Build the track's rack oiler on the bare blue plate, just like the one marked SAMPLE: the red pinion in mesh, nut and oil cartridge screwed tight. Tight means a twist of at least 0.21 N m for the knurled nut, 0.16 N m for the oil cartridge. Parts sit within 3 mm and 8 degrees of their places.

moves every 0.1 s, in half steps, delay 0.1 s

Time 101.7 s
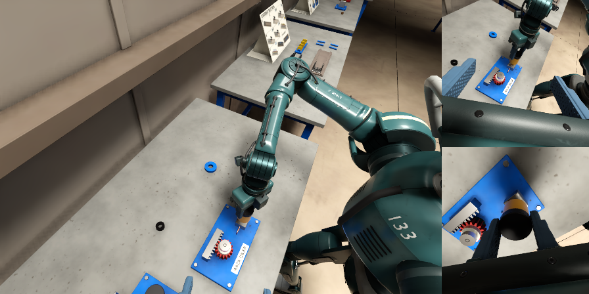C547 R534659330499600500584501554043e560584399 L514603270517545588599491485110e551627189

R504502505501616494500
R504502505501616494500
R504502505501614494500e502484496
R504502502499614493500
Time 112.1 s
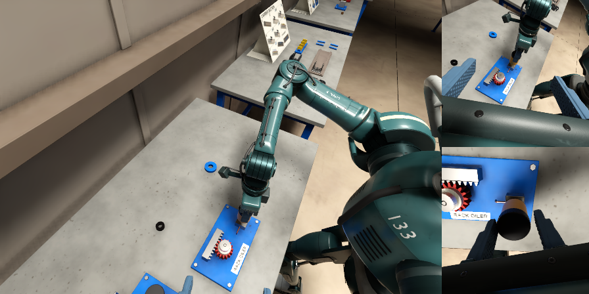C547 R534659330500600500507500600053e559587400 L515603270517545588599491485110e551627189

hold
R500500503500500500500
R500500503500526500500e502492499
R500500503500574500500
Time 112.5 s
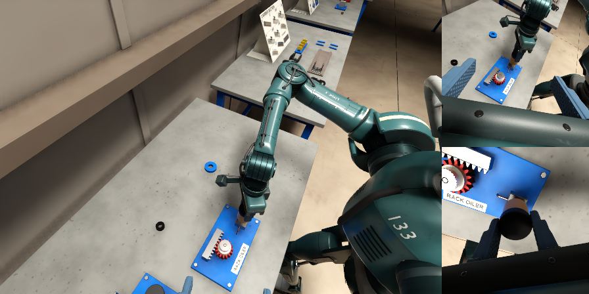C547 R534659330500600500486500599043e559588400 L514603270517545588599491485110e551627189

R500500503500610497500e503486500
R500500503500622497500
R500500503500624497500
R500500503502622499500e503484498
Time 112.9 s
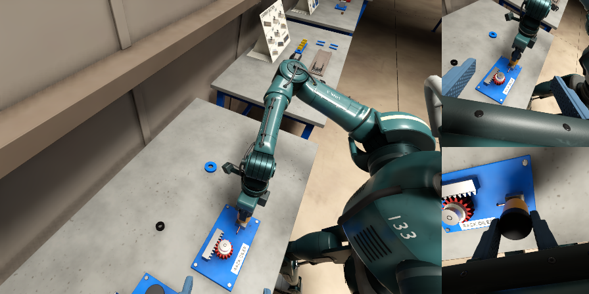C547 R534659330500600500550500586043e559586399 L515603270517545588599491485110e551627189

R501500504500622497500
R501500504500624497500e503484498
R500500503500624497500
R500500503502622496500e501480492
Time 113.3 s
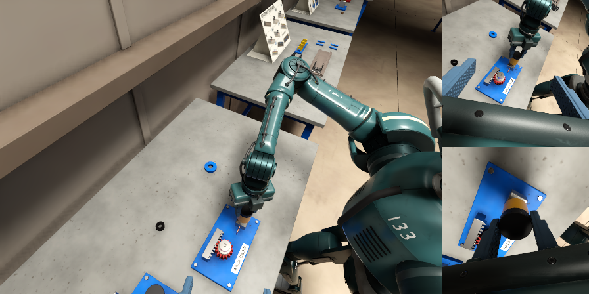C547 R534659330500600499599500516043e560583399 L514603270517545588599491485110e551627189

R500500503502624496500
R500500503500624497500
R500500503500622497500e502480493
R501500502500622497500
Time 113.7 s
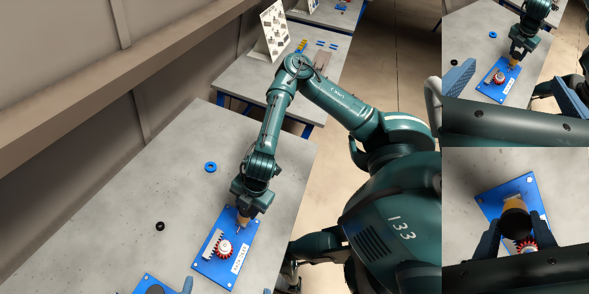C547 R534659330500600500574500433043e560580397 L515603270517545588599491485110e551627189

R501500502500622497500
R500500503499622498500e505480494
R500500503499620498500
R500500500500620497500e504476489
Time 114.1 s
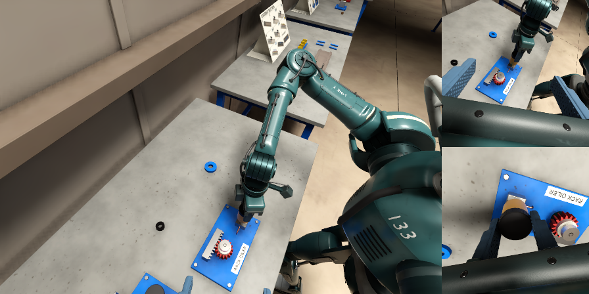C547 R534659330500600500495500400043e560576395 L514603270517545588599491485110e551627189

R500500500499620496500
R500500500499620498500e506472485
R500500500499622498500
R498500501500620497500
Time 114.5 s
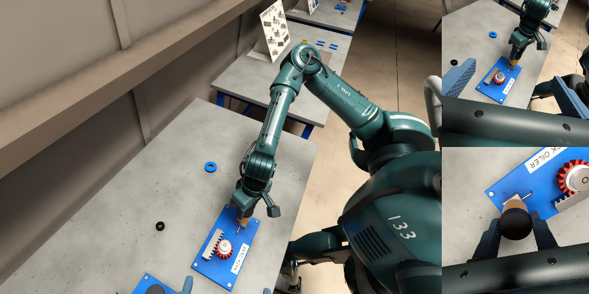C547 R534660330500600500420500440043e561571392 L515603270517545588599491485110e551627189

R500500500500594497500e505476484
R500500500500548500500
hold
hold
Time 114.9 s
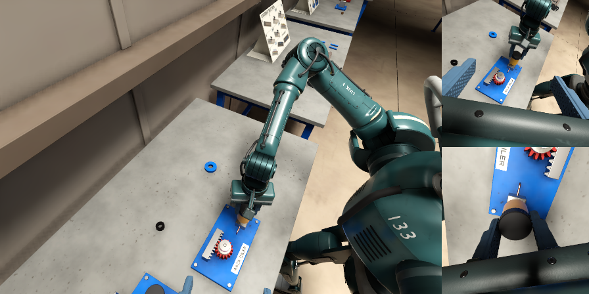C547 R534660330500600500400500501042e562566389 L515603270517545588599491485110e551627189

hold
R500500500500500500511
hold
hold
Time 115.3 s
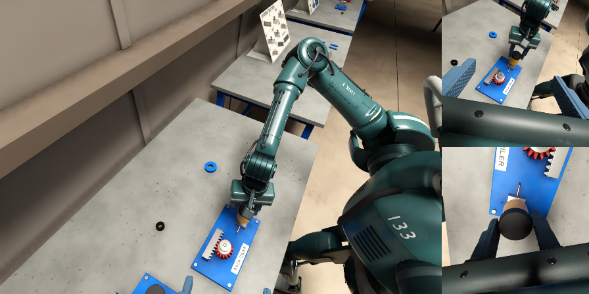C547 R534660330500600500400500502050e562567389 L514603270517545588599491485110e551627189

hold
R500500500500472500500
R500500500501426502500
R498500501501392502500e495524516
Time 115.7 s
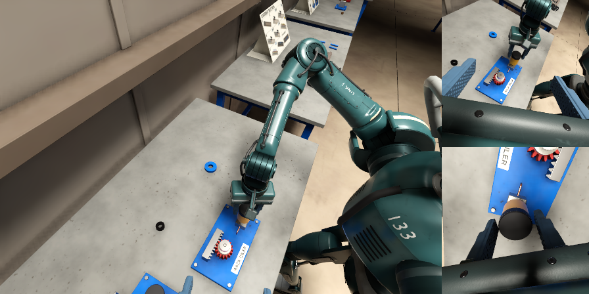C547 R534660330500600500401500487053e562567390 L515603270517545588599491485110e551627189

R500500503501382502500
R501500502501380502500e497522515
R502500499500380503500
R500500500498380501500e497520512
